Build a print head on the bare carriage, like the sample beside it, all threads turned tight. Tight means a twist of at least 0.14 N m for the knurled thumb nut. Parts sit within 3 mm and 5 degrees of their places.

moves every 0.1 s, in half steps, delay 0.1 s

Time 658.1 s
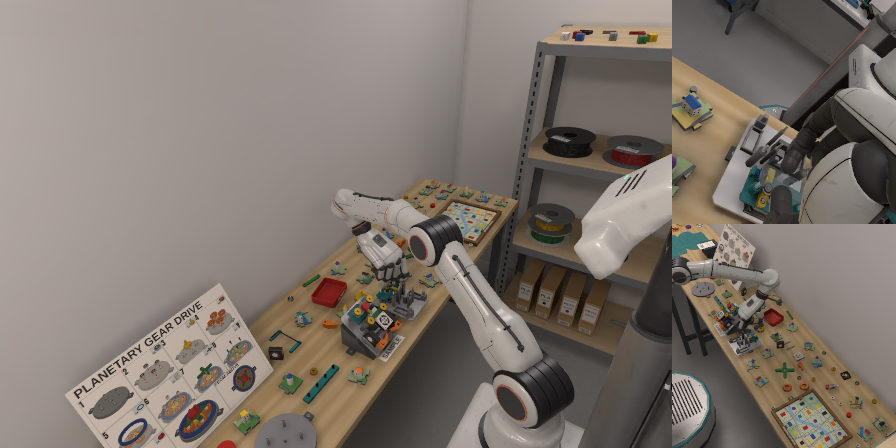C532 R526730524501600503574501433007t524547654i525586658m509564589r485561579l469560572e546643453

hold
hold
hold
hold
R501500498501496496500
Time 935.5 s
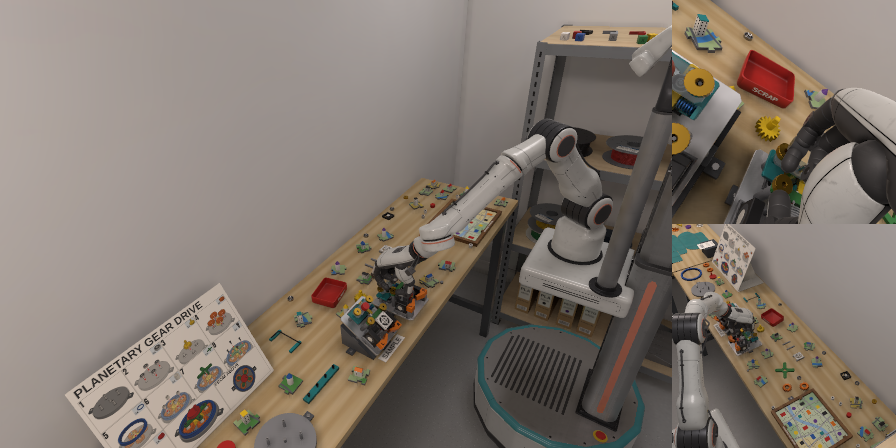C532 R528732511500600500424500565012t524542654i525587657m509562605r486557594l470555585e641620530

Ri500497500
Ri500497500
Ri500497500
R502498501500506500500i500497500
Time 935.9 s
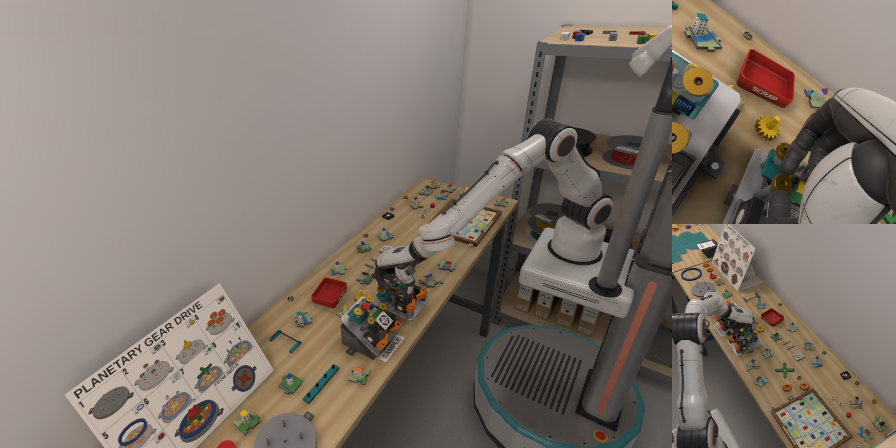C532 R528732511500600500424500565010t524542654i525584657m509562605r486557593l470555585e641620530

R504498500500522500500i501497500
R504498500500538500500i501496500
R503500499500544500500t500504499i500498498
R503500499500542500500t501512496i501491494m500500497r500501497l500501497
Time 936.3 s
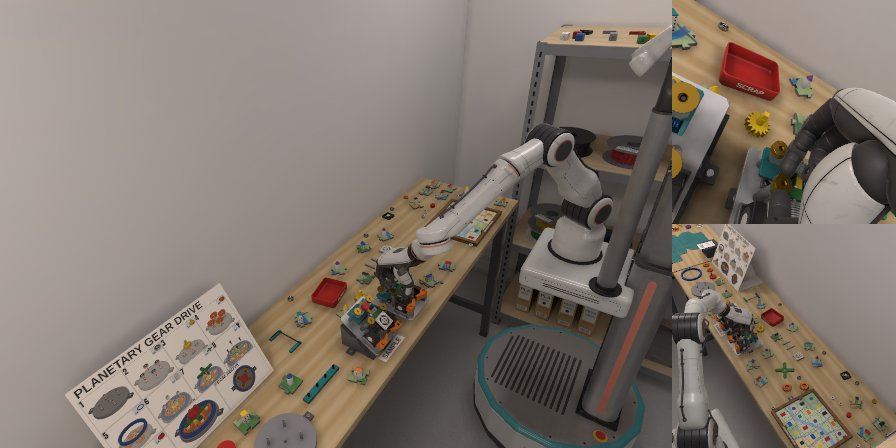C532 R528732511500600499442501581008t524542654i526582658m509562605r486557594l470555585e637624527

R504500500501542498500t502519493i503484490m500499495r500500496l501500496
R504498500501544498500t503521492i504481489r500500496l501501496
R504498500502544501500m500500495r500500496l501501496
R504498500502544501500t505520492i504480489m500500495r500500496
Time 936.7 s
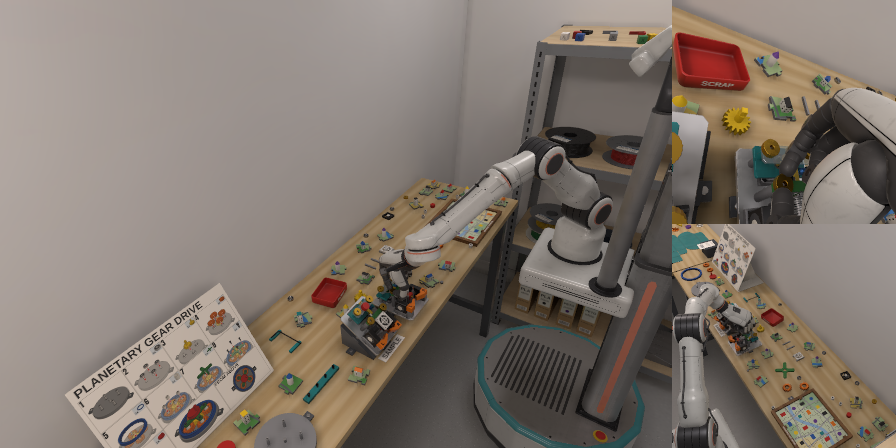C532 R528732511500600499472501596004t521546654i526582657m509561600r486557589l470556580e631632523

R504498500501542498500r500501496l500501497
R506500500500544500500m500500496r500501496l500501497
R505500498500544500500t508520491m500500496r499501496l500501497
R505500498500544500500
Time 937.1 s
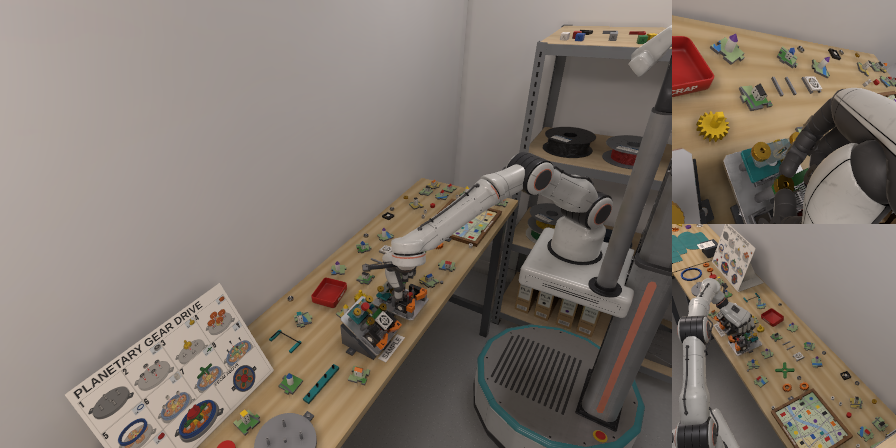C532 R529732511500600499504501600004t518546654i526581657m509562594r486558584l470558576e623642520

R505500498500544500500m500501496r499501497l500501497
R503500497503538499500
R503500497501520498500
R504498501500498500500t512519492i504481489m500502498r500502499
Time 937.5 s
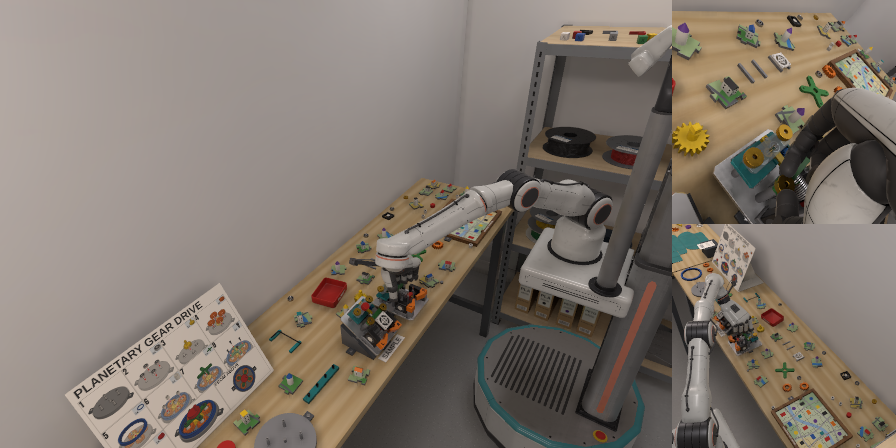C532 R529732510500600499529501596004t517547653i526581657m509562590r486559581l469559573e618653520

hold
R504498500
Rt512520491r500502499
hold
Rt510517493i503484491
Rt504507498i501493497r500499500
Rt499500500i499500500
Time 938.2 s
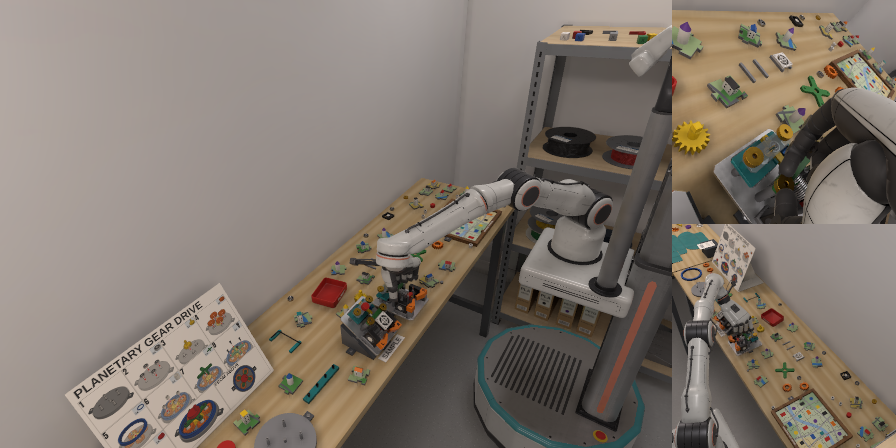C532 R529732510500600498526501597005t519547654i527581657m509564589r486561580l469559573e619651520

Rt499499500i499501500
Rt500498500i500501500
Rt501497500i500502499
Rt501495500i500504499m500500501r500500501l500500501
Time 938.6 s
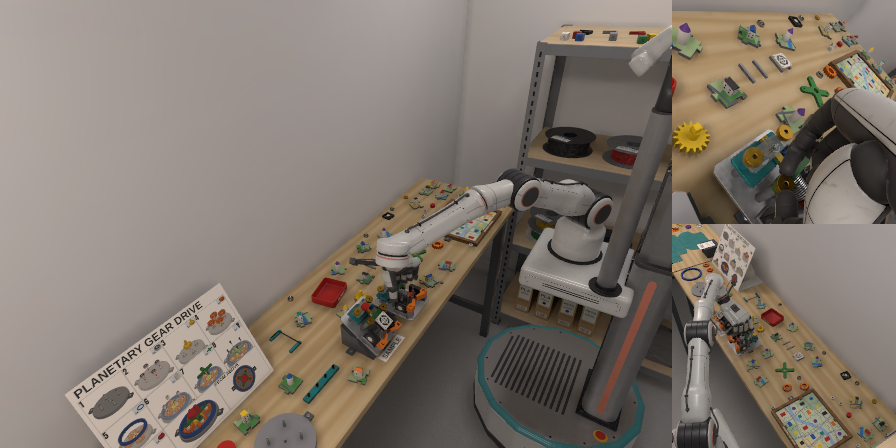C532 R529732510500600499526501596008t518545654i526584658m509564589r486560580l469559573e618651520

Rt503496501i498507499m500499507r500497504l501497504
Rt504499501m500499508r500498508l501497508
Rt504502501i499502500m500500508r500499506l500499505
R501496503499498502500t503503500m500500508r500499504l500500503
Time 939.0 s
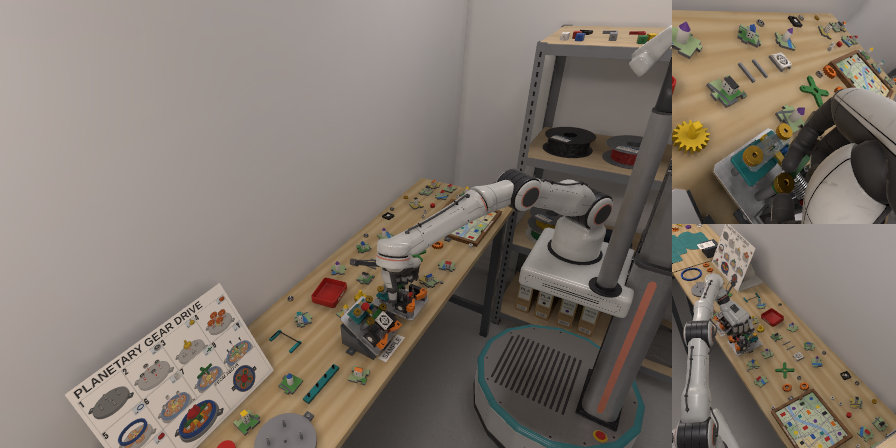C532 R529733510500600499526501597014t521541655i525591657m509563596r486558586l469556579e618651519

R501496503500482500500m500499507r500500503l501500502
R503498503500460500500t501501500m500500503l501500502
R504498501500440500500m500500502r500500503l501500502
R504496501499426502500t501501500m500500502r499500503l500500503
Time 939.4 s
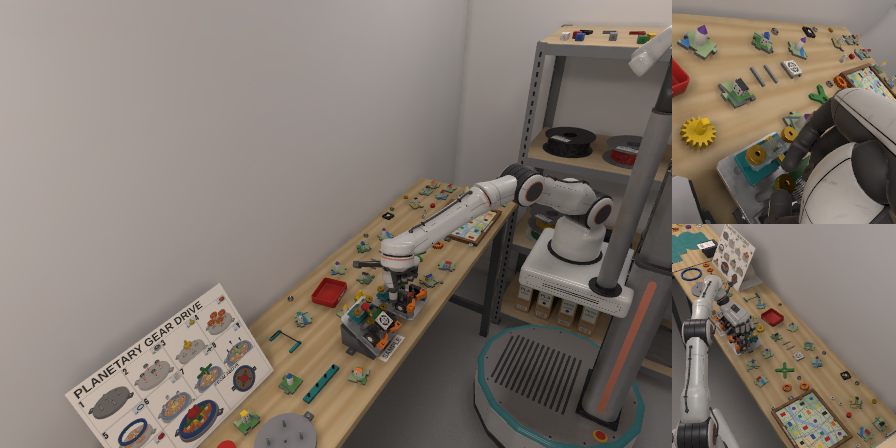C532 R529733511501600499505501600012t524543655i525590657m509563603r486558590l470556581e624641521

R504496501501420503500r499500503
R504496500501416503500m500499502r500500503
R504498500499418502500l501499501
R504498501499430502500
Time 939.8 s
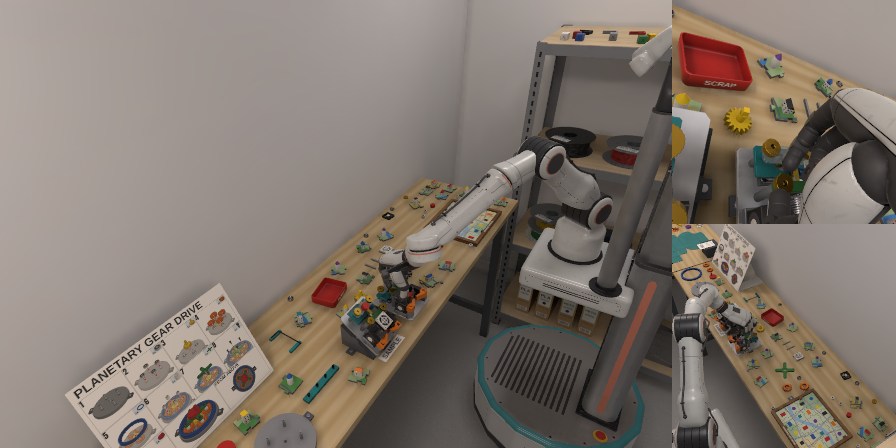C532 R529733510501600500446500584011t525544655i525590657m509562605r486558593l469556584e637624527

R504496501499450502500
R504496501499474502500
hold
hold
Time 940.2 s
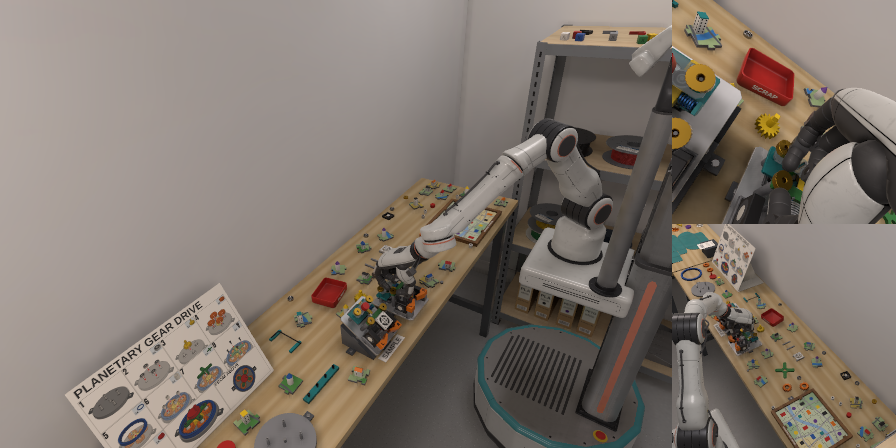C532 R529732511500600500423500564010t525544655i525590657m509562605r486557594l470555585e642620530

hold
R499498502t500503500i501496500
Rt500504500i501495500
Ri501495500
Rt500498500i500495500
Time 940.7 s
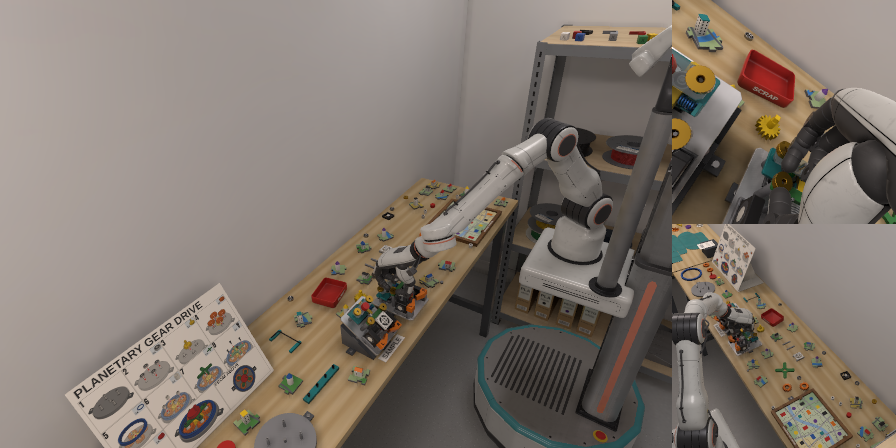C532 R529732511500600500423500564007t525546655i526586657m509562605r486557594l470555585e641620530

Rt500502498i500497498r500500499
Rt501510495i502490494m500500496r500500496l500501497
Rt502519492i503484491m500499495l501500496
R502498501499502502500t502520491i503483490r500500496l501501496
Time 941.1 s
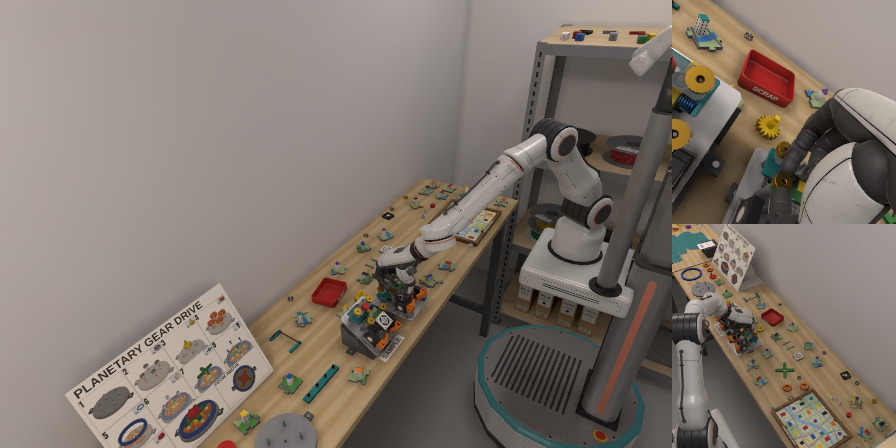C532 R529733511500600500423500564005t525546654i526583656m509562603r486557592l470556583e641620530

R502498501499518502500t502520492i503482491m500500495r500500496l501501496
R504498501500536500500t503520491m500500495r500500496
R504498501500542500500r499500496l501501497
R504500501500544500500m500500496r499501496l500501497
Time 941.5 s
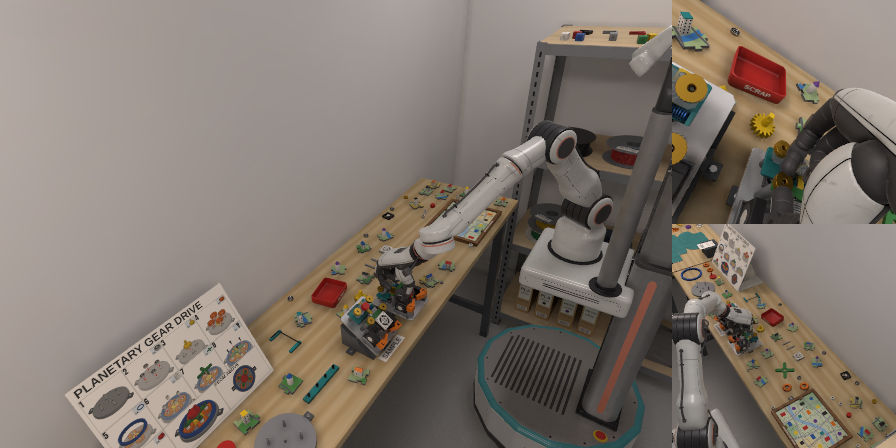C532 R529732510499600500436500577004t522547654i525583656m509561597r486557587l470557578e638623527

R504500500501544498500m500500496r500501496l500501497
R504500500501544498500
R503500499500544500500t507520490m500501497r500501497l500501497
R503500499500544500500
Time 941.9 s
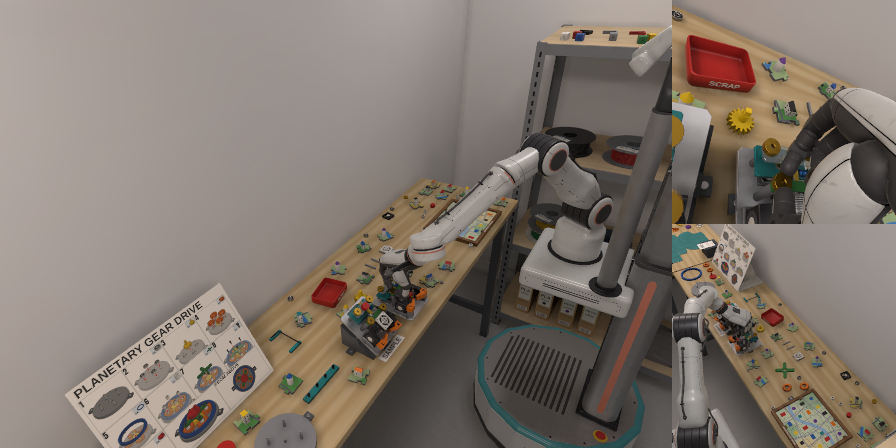C532 R529732511499600500464500593003t520547654i526583656m509561593r486558583l470558575e632630523

R503500499501544498500m500502498r499502498l500501498
R501500498501544498500
R499500497501544498500t509520490m500502498r499502498
R499502497500542500500
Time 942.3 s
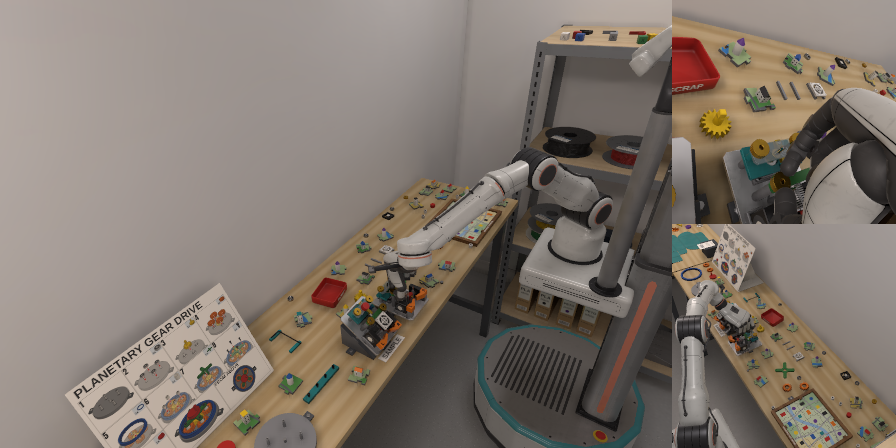C532 R530732510499600500497500600004t518548654i526582656m509563590r486560580l469559573e625641520

R501502498500532500500
R501502498500522500500
R499502497500516500500
R498502499499514497500t512520490
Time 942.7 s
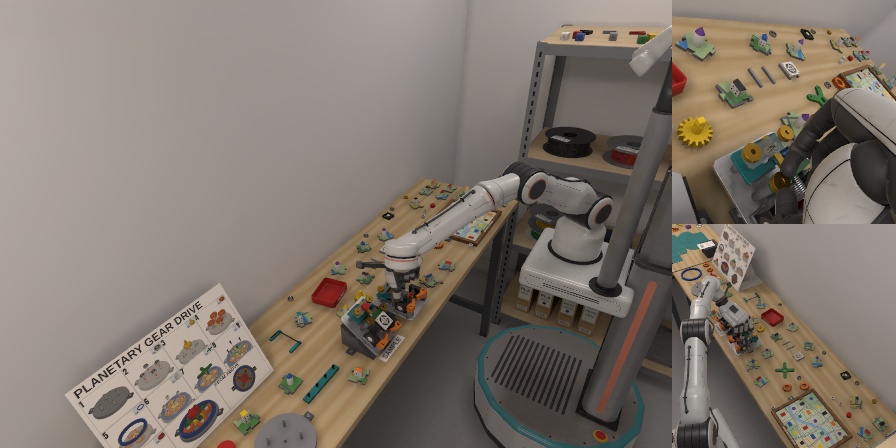C532 R530732510499600501519500598004t518548654i526583656m509564589r485560579l469559572e621647519

R498502499499514497500
R502498501501496503500
hold
R500498500500496500500
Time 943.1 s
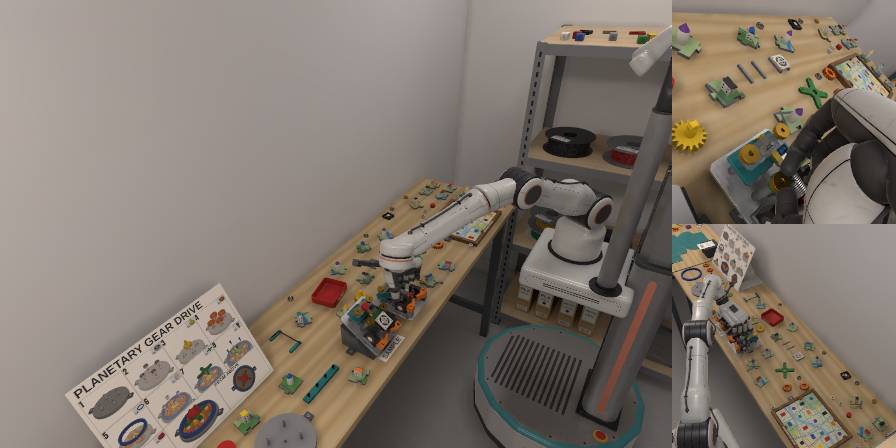C532 R530732510499600501521500598004t520548654i526582656m509564589r485560579l469559572e621647519

R497500501
hold
R502498501
Rt511520489i503484492
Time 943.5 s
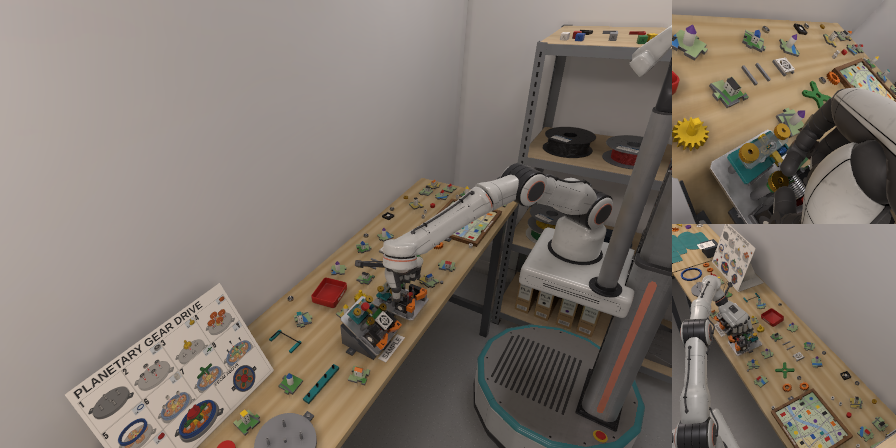C532 R530732510499600501520500598004t520548655i526582656m509564589r485560579l469559572e621647519

hold
hold
R502498501
hold
hold
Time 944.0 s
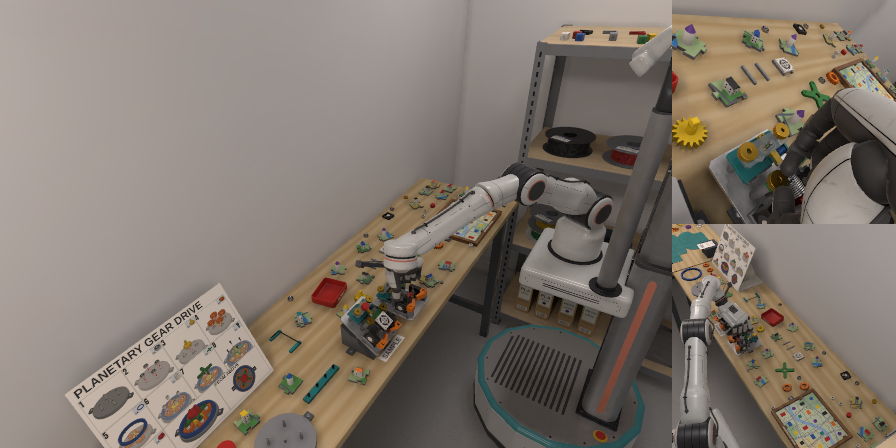C532 R531732510499600501520499598004t522548655i526582655m509564589r485560579l469559572e621646519

R499498502
Rt507516492i502488495
Rt503506498i501496499r501500500l499500500
Rt500499500i500501500
Rt500498500
Rt500497500i499502500
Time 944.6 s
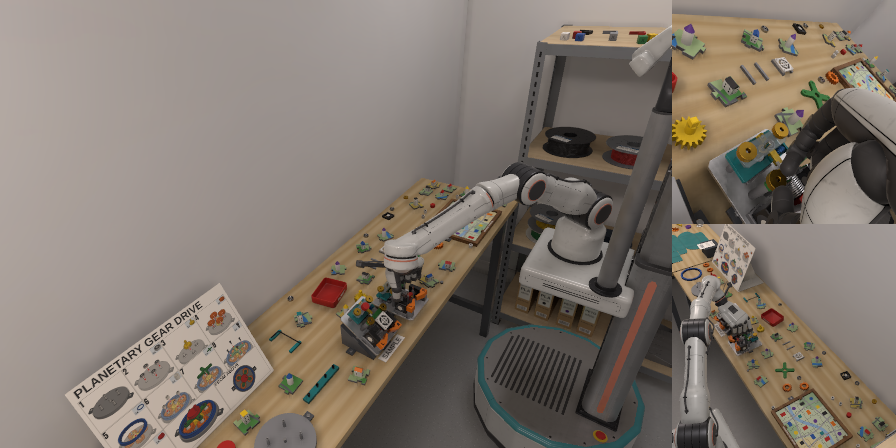C532 R531732510499600501520499598005t522548655i526583656m509564589r486560579l468559572e621646519

Rt500497500i499503500
Rt501495500i499506500m500499502r499499502l501500502
Ri499506500m500499508r500496504l502498504
Rt501498500i499504501r500498508l502497508
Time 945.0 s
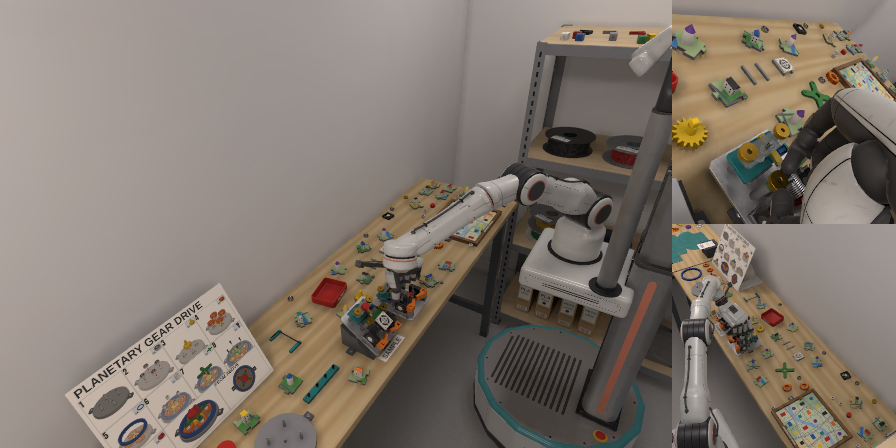C532 R531732510499600501520499598011t523543655i525588656m509564590r486560581l468559573e621647519

Rt501500500m499500509r500499506l501499504
R502496501t501501500m499499508r500500504l501497505
R499490502m500500503r500500503l501498504
R497484501m500500503r500500503
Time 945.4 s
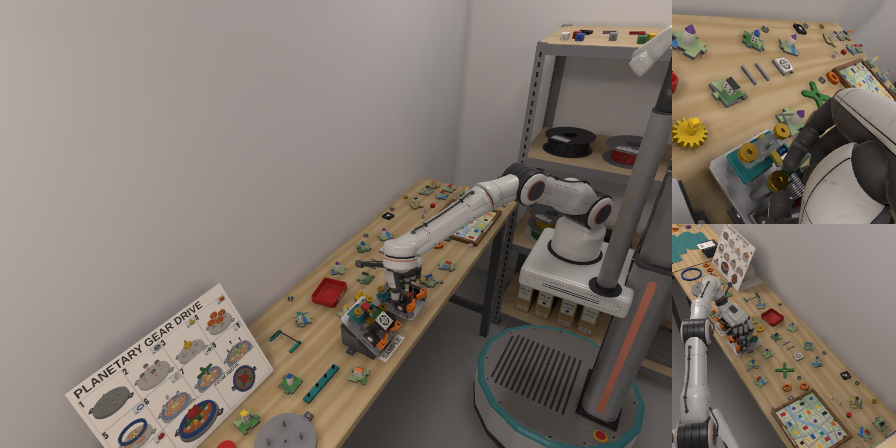C532 R530732510499600501520500598013t524542655i524591657m509562602r486557588l470555580e621647519

R499474502m500500503r500500503
R500466500m500500503r500500503l500501502
R502474501m500500502r499500503
hold
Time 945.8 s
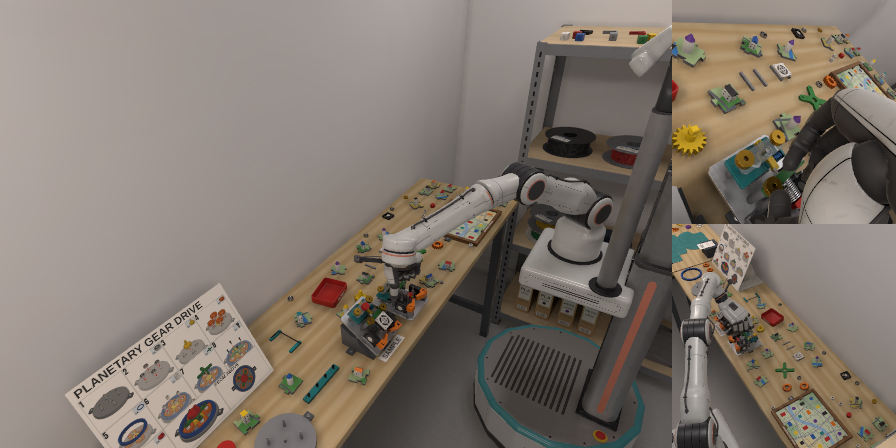C532 R530726510499600501520500598013t524543655i524591657m509562604r486557592l470555584e621646520

Rm500500501r500500501
Rm500500501
R505496504t500498500i500502500
R510488525
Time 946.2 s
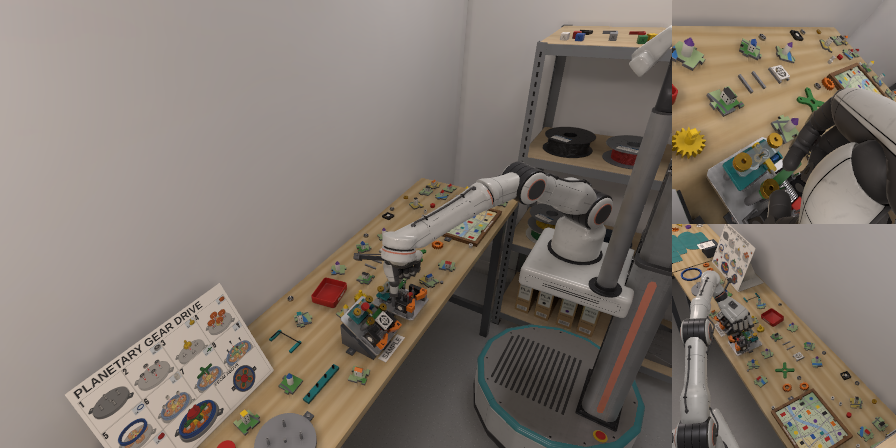C532 R530726510499600501520499598012t524543655i524591657m509562605r486557593l470555584e622646520

R516480553
R523478586
R530484607
R532488619
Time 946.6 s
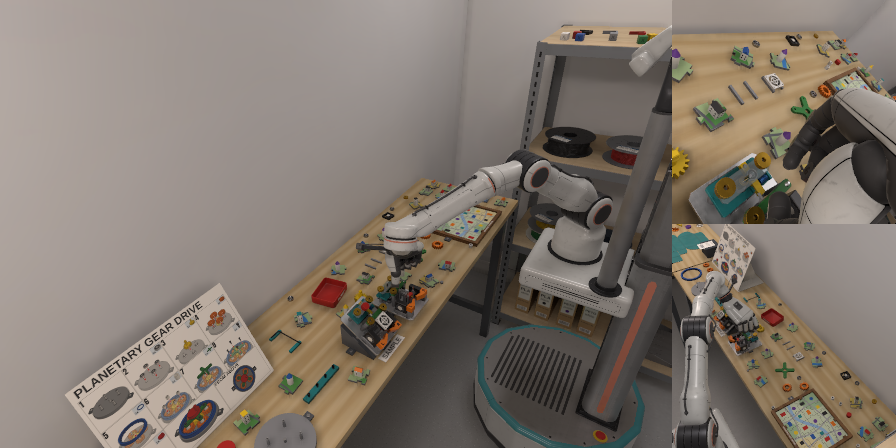C532 R533723524499600500520500598015t524541655i525593657m509562605r486557593l470555584e628633529

R532492619
R531496616
R531498616
R532500621
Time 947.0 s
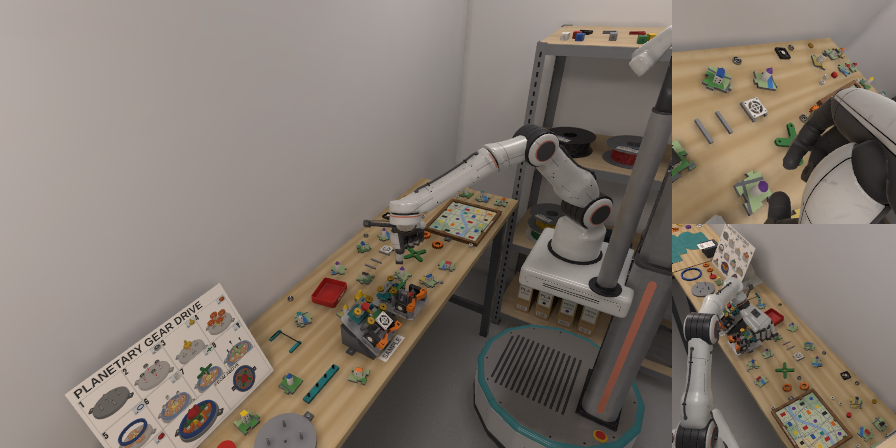C532 R540722550499600500520501598015t524541655i525593657m509562605r486557593l470555584e635622540

R530500618
R529504617503500499500
R529504617
R528506619
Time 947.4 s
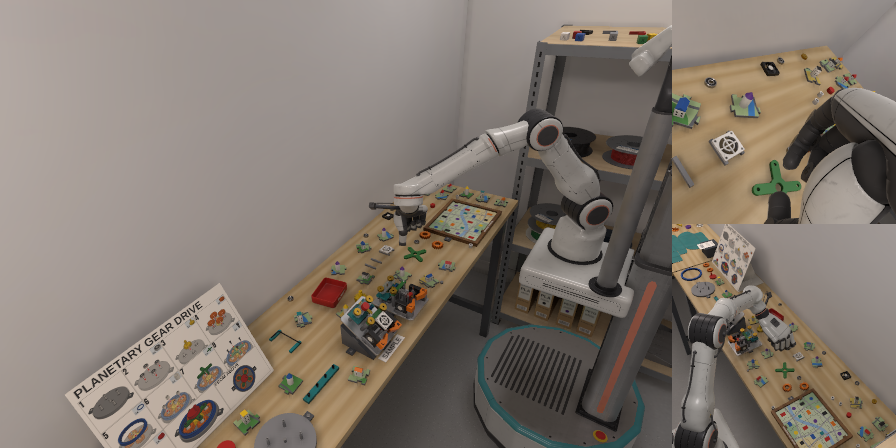C532 R546723576499600500520501598015t524541655i525593657m509562605r486557593l470555584e640617550

R529506617502500501500
R529508617
R527508617503500499500
R525508621
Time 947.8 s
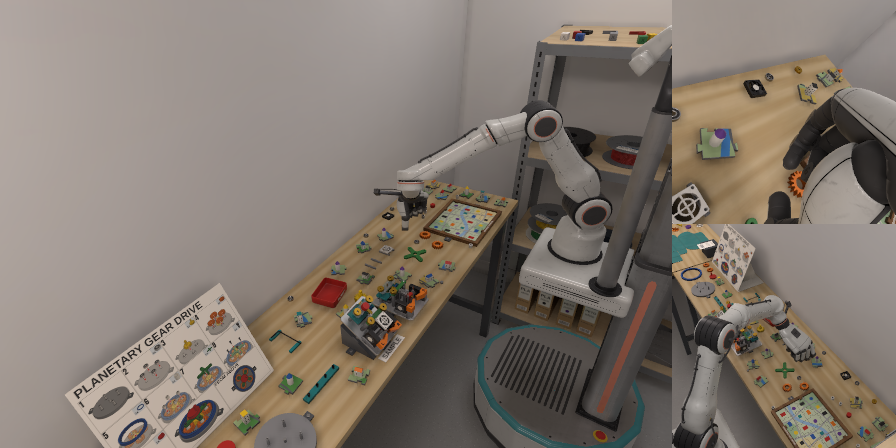C532 R552725602499600499520501598015t524541655i525593657m509562605r486557593l470555584e643616559

R525508621502498501500
R526508619
R525508621
R523508620
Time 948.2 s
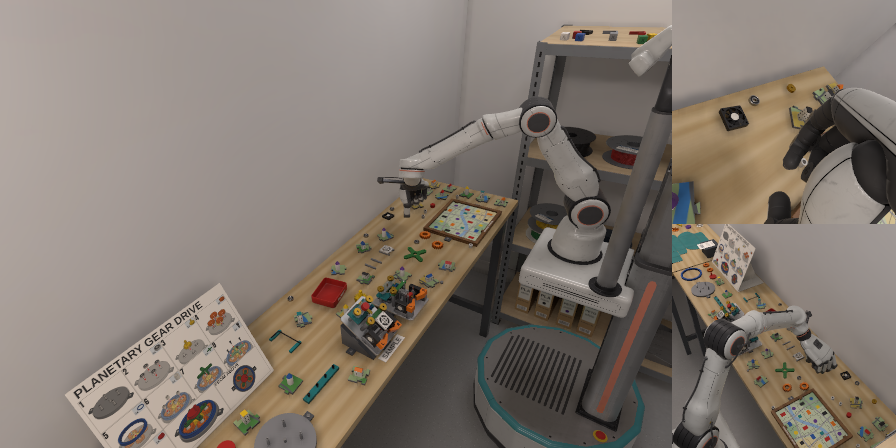C532 R557727628500600499518501598015t524541655i525593657m509562605r486557593l470555584e644617569

R525510621
R523510620
R523510620
R523510622
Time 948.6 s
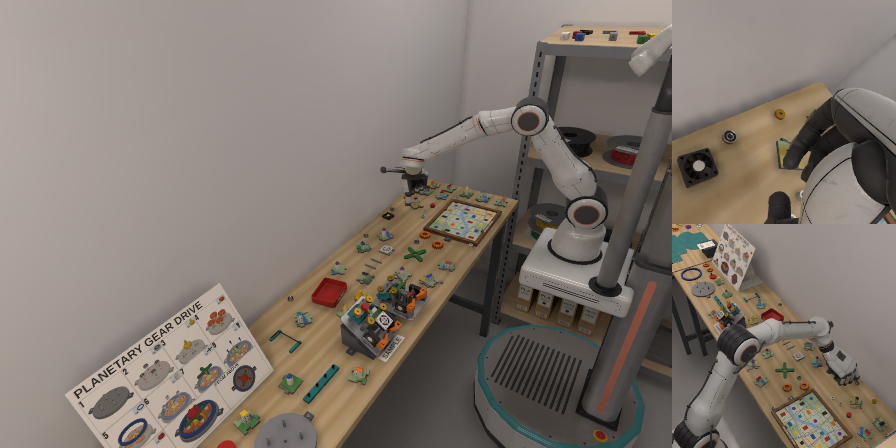C532 R562730655500600499519501598015t524541655i525593657m509562605r486557593l470555584e643621580

R522514619
R520518612
R520524606
R515532580
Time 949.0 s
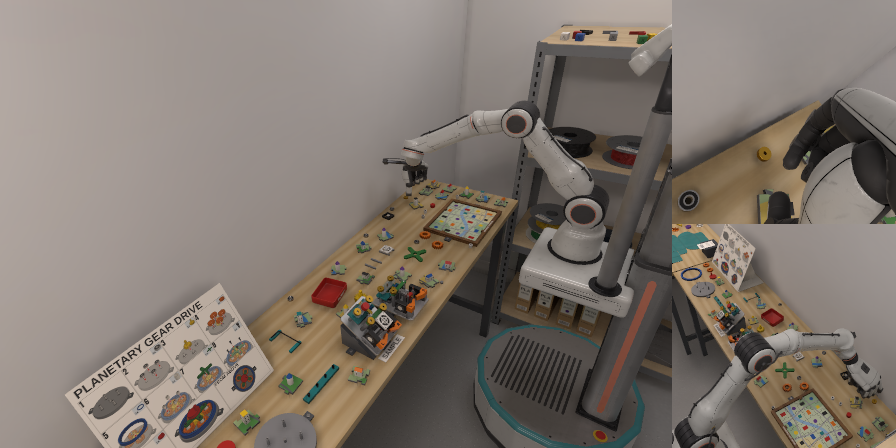C532 R566734680500600499519501598015t524541655i525593657m509562605r486557593l470555584e641628592

R509534555
R505522527
R501506509503498499500
hold
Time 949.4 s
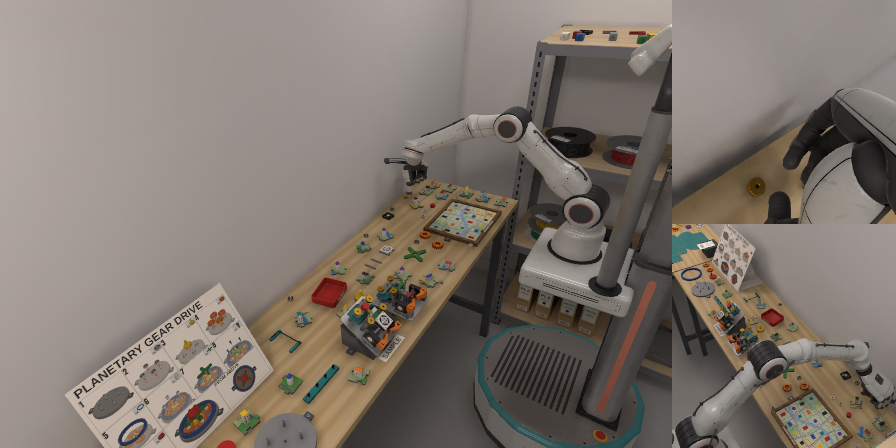C532 R568740691500600499518501598015t524541655i525593657m509562605r486557593l470555584e640633596

R501498498502500501500
hold
hold
R500498500
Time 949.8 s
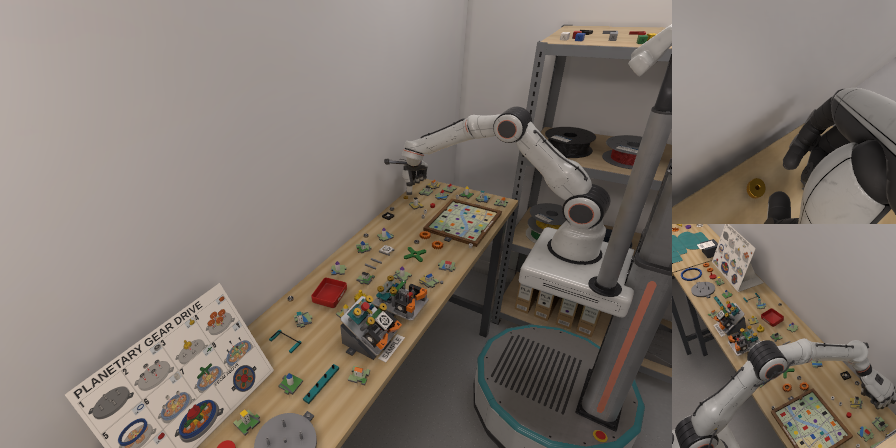C532 R568740691500600500518500598015t524541655i525593657m509562605r486557593l470555584e640633596

hold
R498506499
R492520499
R488534498
R487540500
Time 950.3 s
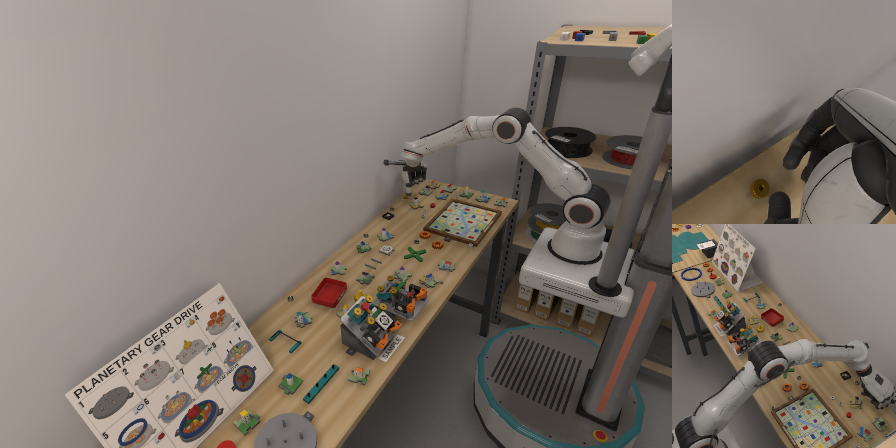C532 R567743691500600500518500598015t524541655i525593657m509562605r486557593l470555584e638635597

R491536501
R498528499
R501516498
hold
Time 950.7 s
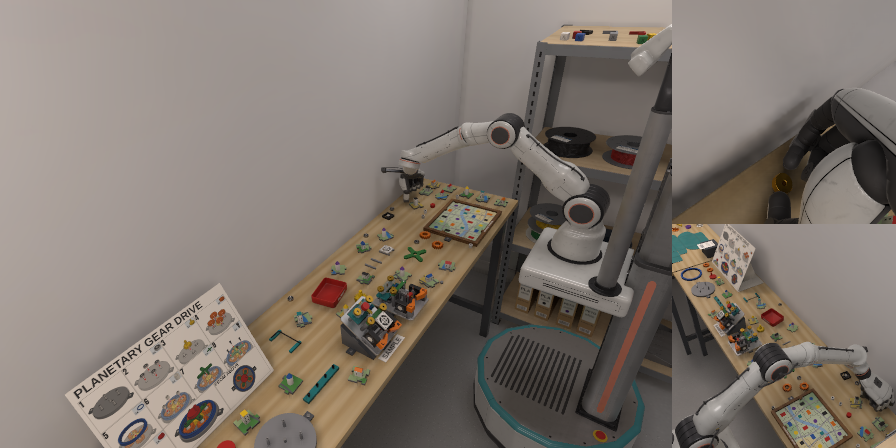C532 R565750691500600500518500598015t524541655i525592656m509562605r486557593l470555584e635639599

hold
Rt501504500i500498501
Rt500506500i500496501
hold
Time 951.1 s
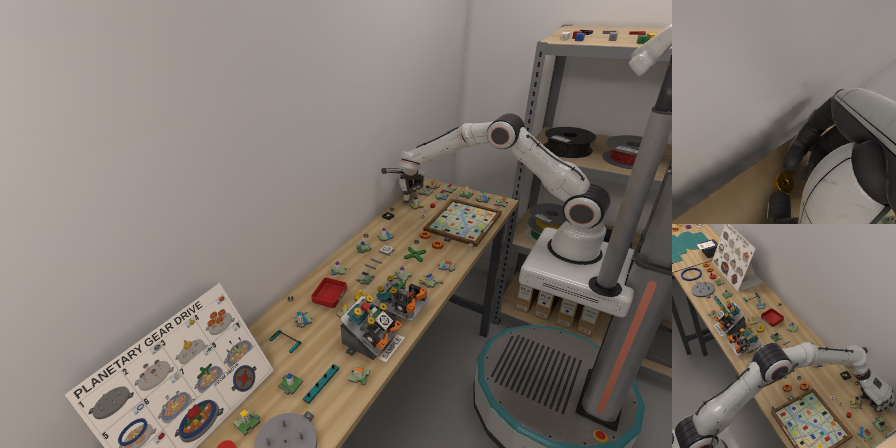C532 R565750691500600501518499598011t524544655i525591656m509562605r486557593l470555584e635639599

Rt500503500i500496501
Ri500496501
Rt500502500i500496501
Rt500498500i500499500
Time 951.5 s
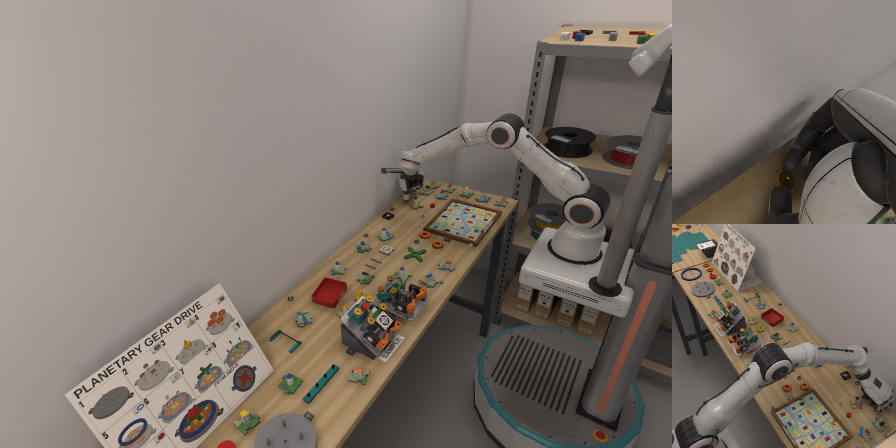C532 R565750691500600501518499598007t524546655i525587657m509562605r486557593l470555584e635639599

Rt500501499i500498499m500500498r500500499l500500499
Rt501503497i501496498m500499495r500500496l501501496
hold
R503502497t501505498i501496499m500500495r500500496l501501496
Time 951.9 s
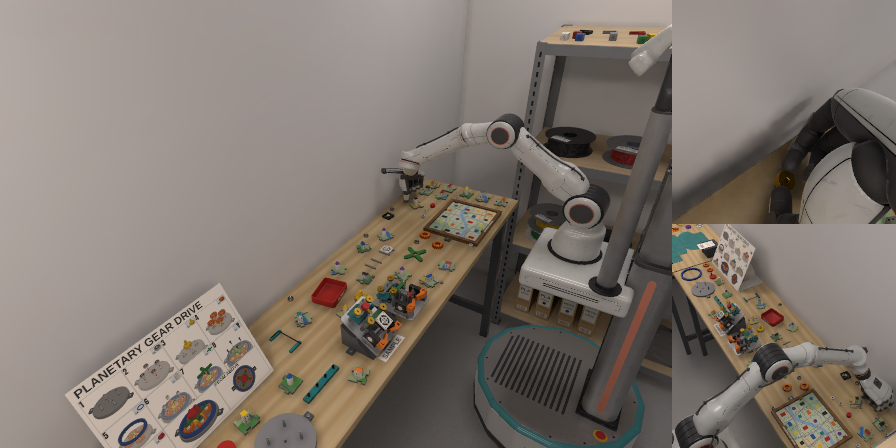C532 R565750691500600501518500598006t525547653i526586655m509561601r486557590l470556581e635639599

Rm500500495r500500496l501501497
Rr500500496l501501497
R503496497t500504499m500500496r500501496l500501497
R503488497m500500496r499501496l500501497
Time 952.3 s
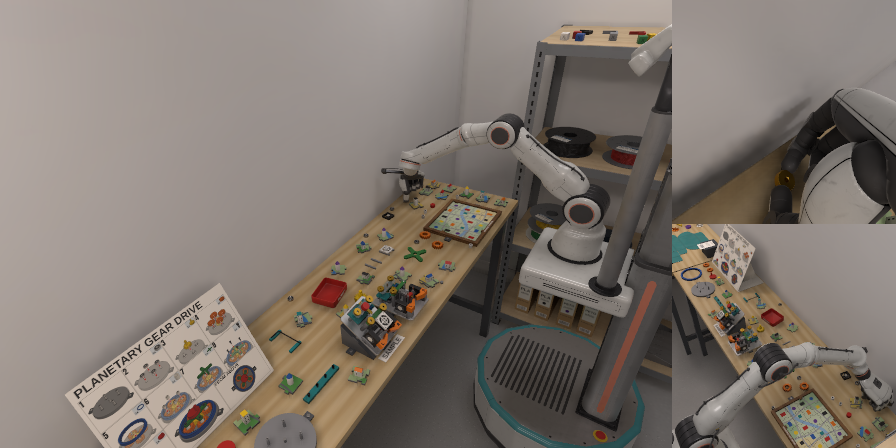C532 R565750691500600500518500598005t525547654i526586656m509561596r486558585l470557577e635639598

R503478499
R500470500i500495499m500501496r499501496l500501497
R500470500
R503474499
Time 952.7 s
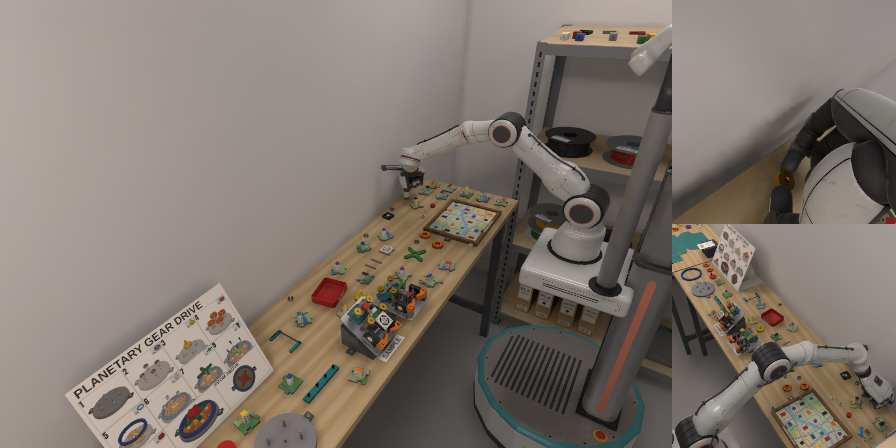C532 R565745691500600500518500598006t524547654i525585656m509562591r486559581l469559574e637637598

R503482499t501505499m500502498r500502498l500501499
hold
hold
hold
